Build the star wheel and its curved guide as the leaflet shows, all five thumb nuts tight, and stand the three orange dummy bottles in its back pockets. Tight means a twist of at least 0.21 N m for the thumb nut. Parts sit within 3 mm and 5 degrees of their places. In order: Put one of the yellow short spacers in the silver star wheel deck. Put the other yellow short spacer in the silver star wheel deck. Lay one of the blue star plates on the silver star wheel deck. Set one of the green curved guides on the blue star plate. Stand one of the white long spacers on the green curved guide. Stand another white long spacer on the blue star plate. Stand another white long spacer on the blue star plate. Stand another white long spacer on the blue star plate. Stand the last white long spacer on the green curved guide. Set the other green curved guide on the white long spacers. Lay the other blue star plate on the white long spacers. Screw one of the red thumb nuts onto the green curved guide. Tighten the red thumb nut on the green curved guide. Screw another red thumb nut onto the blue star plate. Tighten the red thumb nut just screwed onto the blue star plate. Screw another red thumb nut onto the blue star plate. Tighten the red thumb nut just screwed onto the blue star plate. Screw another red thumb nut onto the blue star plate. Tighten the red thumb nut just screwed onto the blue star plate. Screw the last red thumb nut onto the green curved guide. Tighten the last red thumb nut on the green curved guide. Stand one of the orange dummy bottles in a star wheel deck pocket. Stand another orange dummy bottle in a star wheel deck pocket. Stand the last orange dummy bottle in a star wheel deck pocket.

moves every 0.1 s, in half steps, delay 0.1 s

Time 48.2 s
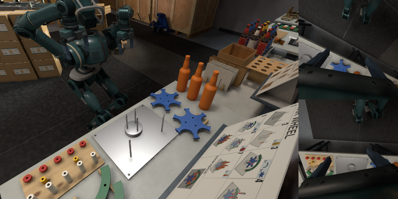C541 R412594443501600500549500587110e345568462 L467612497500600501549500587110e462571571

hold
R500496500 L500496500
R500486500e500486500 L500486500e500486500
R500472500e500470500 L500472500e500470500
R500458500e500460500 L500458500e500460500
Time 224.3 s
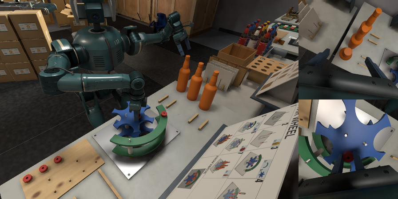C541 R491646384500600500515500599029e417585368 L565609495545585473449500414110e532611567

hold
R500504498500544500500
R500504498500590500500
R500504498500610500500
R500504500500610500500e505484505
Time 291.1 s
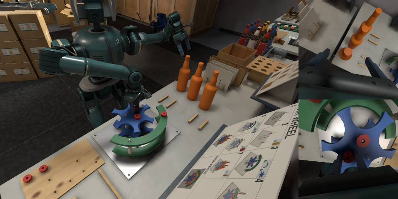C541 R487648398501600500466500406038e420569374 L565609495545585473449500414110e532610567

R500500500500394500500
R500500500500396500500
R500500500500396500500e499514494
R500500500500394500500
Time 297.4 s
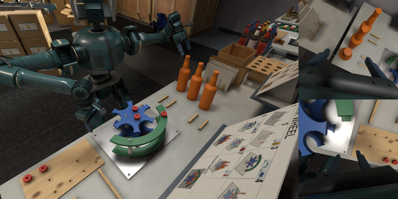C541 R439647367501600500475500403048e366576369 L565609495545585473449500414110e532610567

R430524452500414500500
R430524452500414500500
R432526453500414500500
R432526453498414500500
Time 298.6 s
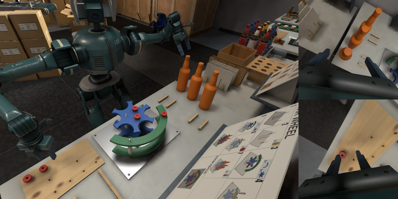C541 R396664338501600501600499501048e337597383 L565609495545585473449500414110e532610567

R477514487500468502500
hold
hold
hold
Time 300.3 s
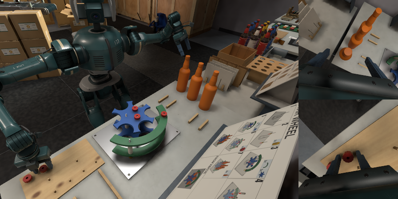C541 R388680332500600500593500537048e338598381 L565609495545585473449500414110e532610567

R500500500500500500460
R500500500500500500466
hold
hold
R500484500
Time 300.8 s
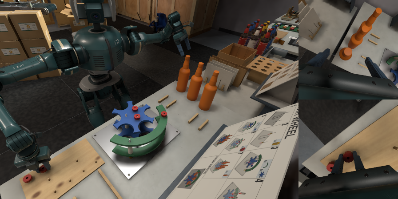C541 R388680332500600500593500537029e338598381 L565609495545585473449500414110e532610567

R504458501500496500500
R519440511500488500500
R545434528500478500500
R565440541500472500500
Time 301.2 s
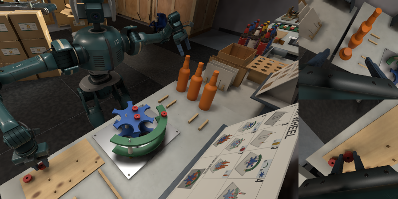C541 R389674333500600500592500539029e337598383 L565609495545585473449500414110e532610567

R574448548500468500500
R578454551500468500500
R582460551502468500500
R584464551502470500500
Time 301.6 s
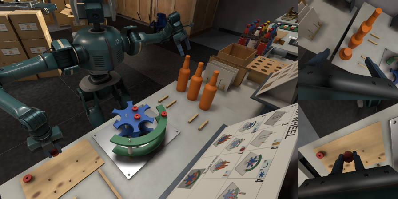C541 R405661343500600499580501560029e340595380 L565609495545585473449500414110e532610567

R582466553500470500500
R582466553500468498500e556472469
R584468553502468498500e565470468
R584470553502470500500e573468469
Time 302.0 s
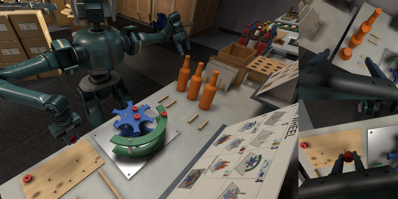C541 R423653354500600499564501577029e351591373 L565609495545585473449500414110e532610567

R584472553500470500500
R586470554500468498500
R586472554500468498500
R586474554500468500500
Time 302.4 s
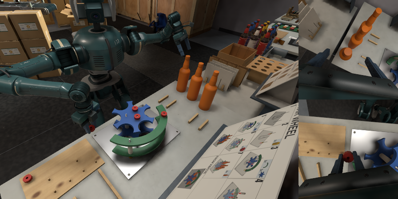C541 R442647366500600500544500590029e367584367 L565609495545585473449500414110e532610567

R586476554500470500500e592472492
R586478554500470500500e593474498
R586480554500468500500e593480502
R582484553502470498500e590486508
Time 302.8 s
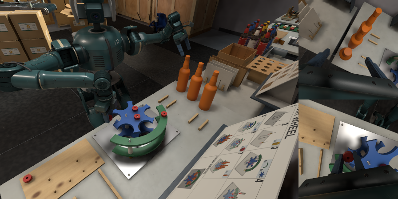C541 R460641377499600499523501597029e387579365 L565609495545585473449500414110e532611567

R574492548500472498500
R554498535500480498500
R526500516
R506500503500498500500
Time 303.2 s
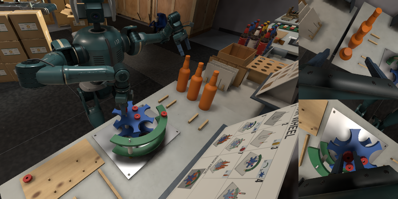C541 R476639387500600499503501600029e404577367 L565609495545585473449500414110e532610567

hold
hold
R498510498
R498520498
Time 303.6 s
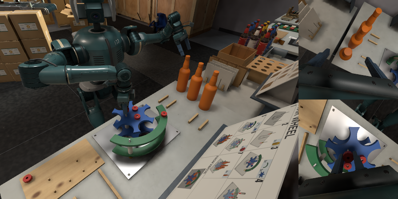C541 R477639388500600499502501600029e405577367 L565609495545585473449500414110e532610567

R498522500
R500516500
R500512500
R500514500
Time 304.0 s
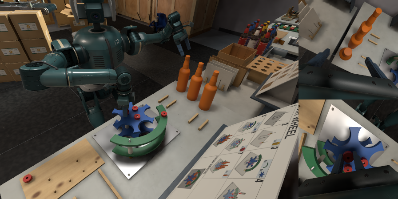C541 R476644387499600499502501600029e405579366 L565609495545585473449500414110e532610567

R500516500
R500514500
hold
hold
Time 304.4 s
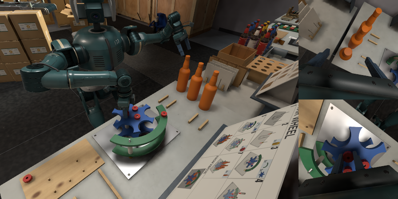C541 R476646388500600499502501600029e406580366 L565609495545585473449500414110e532610567

hold
R500504498500546500500
R500504498500592500500e503486504
R500504498500610500500
R500504498498610500500
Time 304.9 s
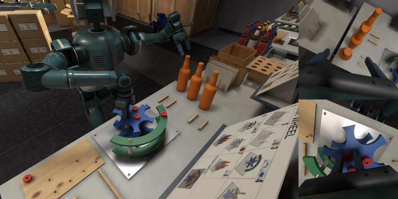C541 R476646388500600500534500594029e406579366 L565609495545585473449500414110e532610567

R500504498498612500500
R500504498498612500500e501486504
R500504498498612500500
R500504498498612500500e503482506
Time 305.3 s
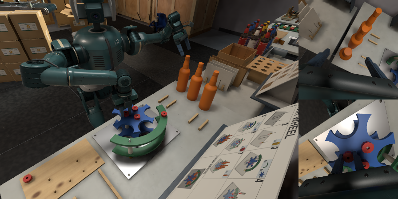C541 R476646388500600500592500540029e406577367 L565609495545585473449500414110e532610567

R500504498498612502500
R498504498498612502500
R498504498498612502500e505480509
R498504498498612502500
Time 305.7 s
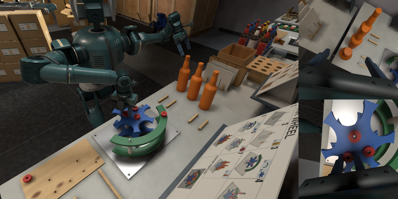C541 R476646388500600500592500460029e406573368 L565609495545585473449500414110e532610567

R498504498498612502500
R498504498498612502500e507478511
R498504498498610502500
R498504498498610502500
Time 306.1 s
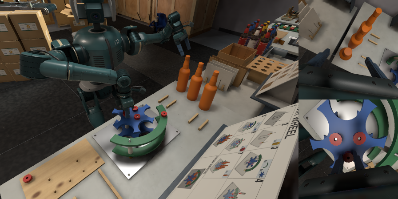C541 R477646388500600500543500410029e407569370 L565609495545585473449500414110e532611567

R498504498498612502500e510476513
R498504500500612502500
R498504500500612502500
R498504500500612502500e514474518
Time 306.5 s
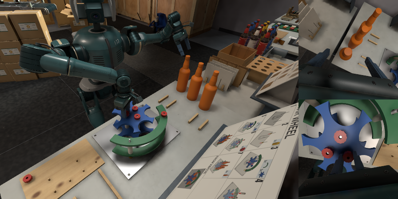C541 R477646388501600500454500411029e408564372 L565609495545585473449500414110e532610567

R498504500500610502500
R498504500500610502500e510484513
R498504500500612502500e507494507
R498504500500612502500e506502501
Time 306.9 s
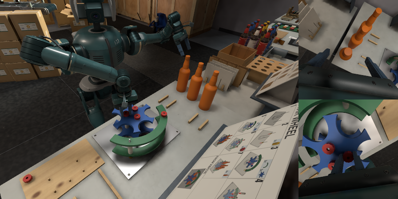C541 R477646388501600500404501473029e410559376 L565609495545585473449500414110e532610567

R498504500500610502500e506500501
R498504500500610502500
R498504500500610502500
R498504500500604502500
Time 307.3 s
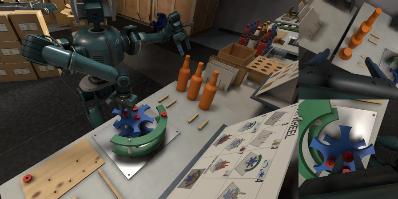C541 R476646388500600499415501552029e410558377 L565609495545585473449500414110e532610567

R498504500500566502500
hold
R498504500500504502500
hold
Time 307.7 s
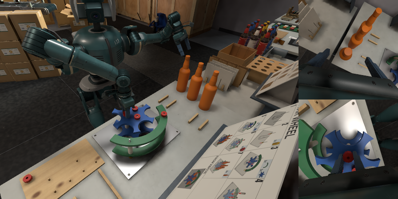C541 R476646388500600499450501587029e412555379 L565609495545585473449500414110e532610567

hold
R498504500502500502510
R498504500502500502509
hold
